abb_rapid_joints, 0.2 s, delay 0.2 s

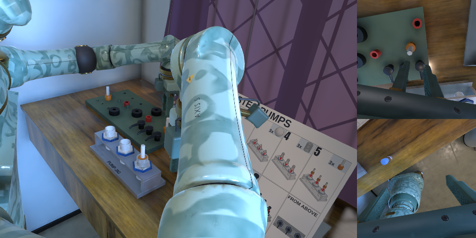R joints 126 53 -82 116 -117 134 -163, 441 -233 283, 0 0 -100, 0 -100 0, 110. L joints 90 40 -63 77 124 -131 78, 613 291 126, -1 -1 -100, -6 -100 1, 27. Torso joints 199. Base. Camera 259 -546 614, 37 78 -50, 92 -39 8
T_ROB_R: MoveAbsJ [125.6,53.3,-82.4,116.0,-117.3,134.0,-163.0], vmax, fine, tool0;
T_ROB_R: g_MoveTo 110.0;
T_ROB_L: MoveAbsJ [90.3,40.0,-63.4,77.4,123.7,-131.3,77.8], vmax, fine, tool0;
T_ROB_L: g_MoveTo 26.6;
Set_torso [198.6];
Set_base [0.0,0.0,0.0];

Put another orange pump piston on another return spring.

T_ROB_L: MoveAbsJ [88.0,39.0,-61.2,72.6,118.1,-128.7,71.2], vmax, fine, tool0;
Set_base [0.0,-0.2,0.0];
